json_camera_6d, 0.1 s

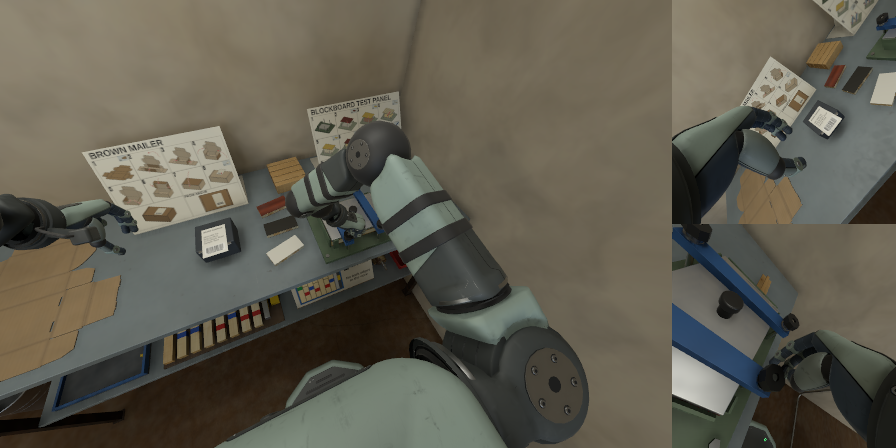R 52 29 716, 1 60 80, 98 -17 11, 0, tips 0 47 96, 22 45 105, 2 47 105, -8 36 47. L -391 27 412, 0 60 80, 23 78 -58, 36, tips 12 -15 104, 20 -63 105, 6 -63 105, -8 -34 55. Base. Head -23 53. Camera 694, 0 -61 -80
{"right": {"position": [0.052, 0.029, 0.716], "rotation": [-0.201, -0.785, 0.586, 0.980, -0.166, 0.114], "gripper": 0.000, "thumb": [0.000, 0.047, 0.096], "index": [0.022, 0.045, 0.105], "middle": [0.002, 0.047, 0.105], "ring": [-0.008, 0.036, 0.047]}, "left": {"position": [-0.391, 0.027, 0.412], "rotation": [0.974, -0.181, 0.139, 0.228, 0.778, -0.585], "gripper": 0.036, "thumb": [0.012, -0.015, 0.104], "index": [0.020, -0.063, 0.105], "middle": [0.006, -0.063, 0.105], "ring": [-0.008, -0.034, 0.055]}, "base": [0.000, 0.000, 0.000], "head": [-0.398, 0.919]}

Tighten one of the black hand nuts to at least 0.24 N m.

{"right": {"position": [0.050, 0.028, 0.716], "rotation": [-0.201, -0.784, 0.587, 0.980, -0.166, 0.114], "gripper": 0.000, "thumb": [0.015, 0.058, 0.092], "index": [0.017, 0.032, 0.099], "middle": [0.004, 0.031, 0.097], "ring": [-0.008, 0.036, 0.047]}, "left": {"position": [-0.393, 0.027, 0.413], "rotation": [0.974, -0.182, 0.138, 0.228, 0.778, -0.585], "gripper": 0.035, "thumb": [0.012, -0.015, 0.104], "index": [0.020, -0.063, 0.105], "middle": [0.006, -0.064, 0.105], "ring": [-0.008, -0.034, 0.055]}, "base": [0.000, 0.000, 0.001], "head": [-0.398, 0.919]}
